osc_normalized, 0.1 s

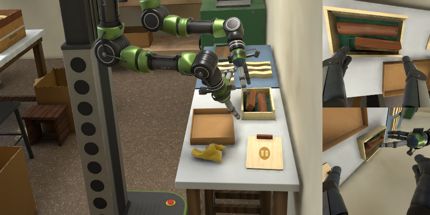R 473 -171 160, 38 80 -46, -12 54 83, 126, tips 0 -86 139, 12 85 140, -12 85 140. L 514 31 109, 21 -13 -97, -6 -99 13, 117, tips 0 69 148, 12 -66 150, -12 -64 149. Base. Camera 477 -1714 826, -16 89 -42, 99 14 -7

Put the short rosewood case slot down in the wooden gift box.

[0.042, -0.024, -0.032, -0.121, -0.003, -0.032, -1.00, 0.000, 0.000, 0.000, 0.000, 0.000, 0.000, 0.000, 0.000, 0.000, 0.019, 0.016, -0.086, 0.033, -0.009, 0.010, -0.70, 0.000, -0.006, 0.000, 0.000, 0.000, 0.000, 0.000, 0.009, -0.001, 0.000, 0.000, 0.000]
